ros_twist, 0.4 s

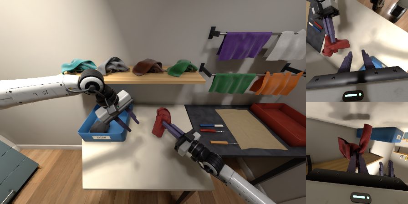R 524 -71 144, 77 63 0, -63 77 4, 8. L 468 95 197, 16 -31 -94, -63 70 -34, 38. Base. Head 0 38. Camera 156 0 576, 79 0 -61, 0 -100 0

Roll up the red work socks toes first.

right_twist: {linear: {x: 0.000, y: -0.001, z: 0.005}, angular: {x: 0.16, y: 0.16, z: -0.02}}
right_gripper: {position: 0.007}
left_twist: {linear: {x: 0.000, y: 0.000, z: 0.000}, angular: {x: 0.00, y: 0.00, z: 0.00}}
left_gripper: {position: 0.038}
cmd_vel: {linear: {x: 0.000, y: 0.000}, angular: {z: 0.000}}
head: {pan: 0.00, tilt: 0.00}
